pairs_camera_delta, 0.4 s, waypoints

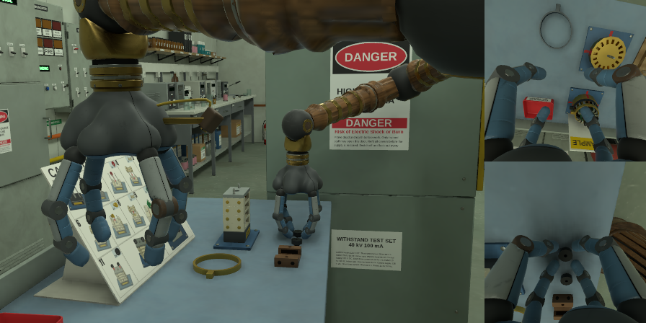R 149 183 1370, 2 99 17, 56 13 -82, 40, tips 0 -30 178, 30 0 179, 0 30 179, -29 0 179. L -142 94 623, 2 99 17, 68 11 -72, 99, tips 0 59 179, 60 0 179, 0 -59 179, -59 0 179. Camera 1274, -2 -99 -17

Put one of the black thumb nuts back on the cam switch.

R: position x=+0 y=+4 z=+1 rotation rx=+0.1 ry=+0.0 rz=+0.2 grip=-4 thumb thumb_x=+0 thumb_y=+2 thumb_z=+0 index index_x=-3 index_y=+0 index_z=+0 middle middle_x=+0 middle_y=-3 middle_z=+0 ring ring_x=+3 ring_y=+0 ring_z=+0 | L: position x=+0 y=+0 z=+0 grip=+1 thumb thumb_x=+0 thumb_y=+0 thumb_z=+0 index index_x=+0 index_y=+0 index_z=+0 middle middle_x=+0 middle_y=+0 middle_z=+0 ring ring_x=+0 ring_y=+0 ring_z=+0
